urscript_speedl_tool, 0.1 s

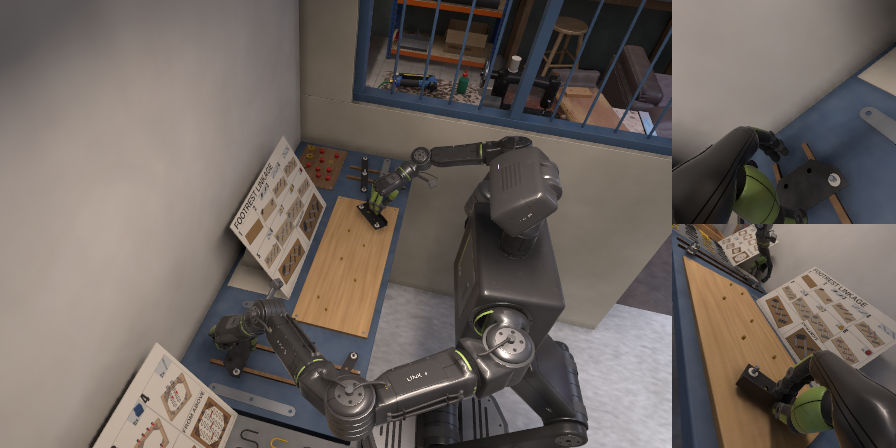R 189 1109 1163, -29 95 -15, -82 -33 -46, 0, tips 15 41 124, 24 54 125, 7 54 126, -10 43 56, -22 41 51. L -208 1091 635, 1 100 0, 97 -1 -26, 67, tips 15 -6 124, 24 -88 125, 6 -88 125, -10 -40 66, -22 -39 60. Base. Camera 1950, 3 71 70, 100 -4 0

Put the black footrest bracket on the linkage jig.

speedl(in_tool([0.007, -0.001, 0.024, 0.00, 0.00, 0.00]), a=5) # right
rq_move(255) # right
set_thumb([0.000, 0.000, 0.000]) # right
set_index([0.000, 0.000, 0.000]) # right
set_middle([0.000, 0.000, 0.000]) # right
set_ring([0.000, 0.000, 0.000]) # right
set_little([0.000, 0.000, 0.000]) # right
speedl(in_tool([0.000, 0.000, 0.000, 0.00, 0.00, 0.00]), a=5) # left
rq_move(75) # left
set_thumb([0.000, 0.000, 0.000]) # left
set_index([0.000, 0.000, 0.000]) # left
set_middle([0.000, 0.000, 0.000]) # left
set_ring([0.000, 0.000, 0.000]) # left
set_little([0.000, 0.000, 0.000]) # left
set_base([0.000, 0.000, 0.00])
